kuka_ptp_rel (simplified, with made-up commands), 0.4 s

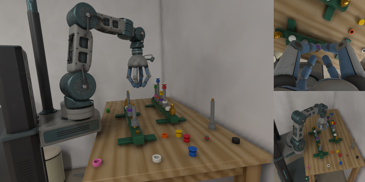R joints 93 -103 3 101 -1 76 150, 381 -106 1054, 0 0 -100, -75 -66 0, 29, tips 0 -24 158, 24 0 157, 0 24 157, -24 0 158. Torso joints 578. Base. Camera -64 -806 1150, 52 84 -16, 85 -53 -6

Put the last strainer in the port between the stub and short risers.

PTP_REL {A1 2.31, A2 12.44, A3 8.21, A4 -5.71, A5 0.02, A6 -2.50, A7 -19.64}
GRIP(29.5)
